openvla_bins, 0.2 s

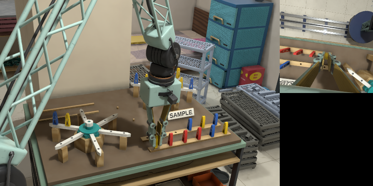R 59 170 1239, -5 89 45, -92 13 -36, 11. Base. Camera 1538, 5 -89 -45

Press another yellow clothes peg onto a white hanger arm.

125 118 123 128 125 126 1 128 128 128
